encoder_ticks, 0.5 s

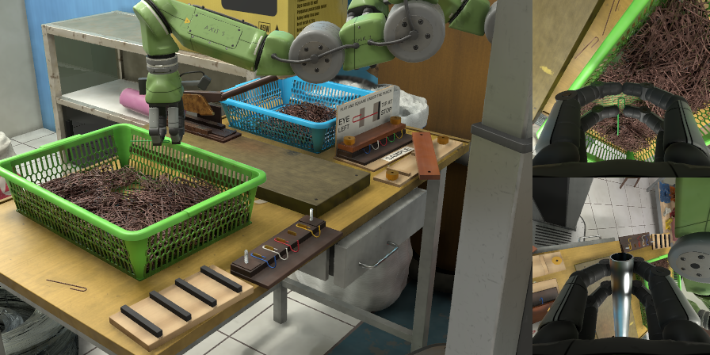R joints -42 -34 90 66 157 157 72, 226 145 280, -45 45 -77, -11 83 55, 0, tips 18 -6 146, 18 3 144, -18 4 145, -18 -4 145. L joints 46 -12 74 46 52 -138 -25, 375 506 131, -2 -2 -100, -86 52 0, 0, tips 18 7 130, 18 -6 130, -18 -10 131, -18 11 131. Torso joints 728. Base. Camera -819 983 621, 79 -46 -41, -51 -86 -1
1574,1664,3072,2802,3834,3839,2866,0,18,-6,146,18,3,144,-18,4,145,-18,-4,145,2577,1906,2885,2566,2645,479,1761,0,18,7,130,18,-6,130,-18,-10,131,-18,11,131,728,0,0,2048

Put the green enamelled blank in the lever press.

1571,1667,3075,2798,3830,3842,2868,0,19,27,122,18,-37,111,-18,-38,111,-18,37,111,2472,2076,2715,2574,2645,473,1248,0,18,6,130,18,-4,129,-18,-6,129,-18,6,128,728,0,0,2048
